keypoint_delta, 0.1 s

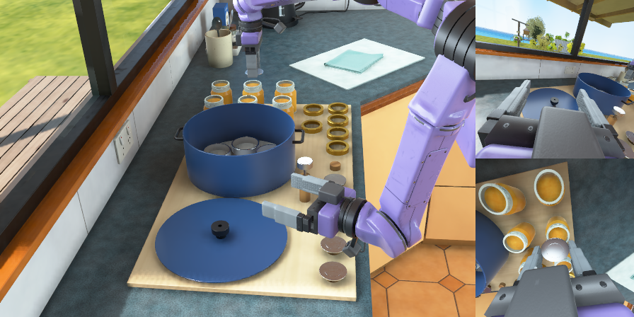R 6 661 1616, 1 100 -1, 16 1 99, 54. L 46 608 874, -83 0 56, 56 0 83, 94. Base. Camera 817, -3 51 86, 100 6 0

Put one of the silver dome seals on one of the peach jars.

R495510510500500513496499490 L500500500501500500501500500 B500500500
